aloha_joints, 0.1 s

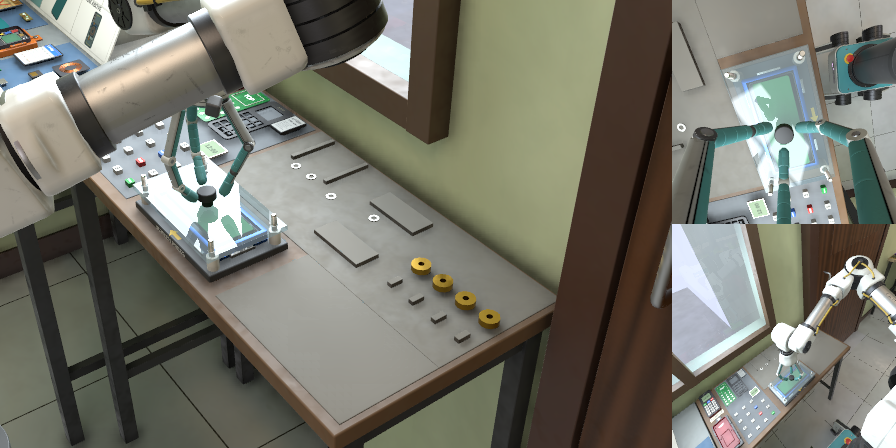R joints 118 15 -107 123 102 -70 -38, 431 75 72, -1 0 -100, -77 64 1, 36, tips 0 -25 199, 21 12 199, -21 12 199. Torso joints 264. Base. Camera 42 -926 782, 42 69 -59, 86 -51 1
[2.054, 0.269, -1.860, 2.155, 1.787, -1.223, -0.657, 0.21, 0.000, -0.025, 0.199, 0.021, 0.012, 0.199, -0.021, 0.012, 0.199, 0.264, 0.000, 0.000, 0.000]

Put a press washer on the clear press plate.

[2.071, 0.279, -1.841, 2.116, 1.825, -1.247, -0.703, 0.21, 0.000, -0.025, 0.199, 0.021, 0.013, 0.199, -0.021, 0.012, 0.199, 0.265, 0.000, 0.000, 0.000]
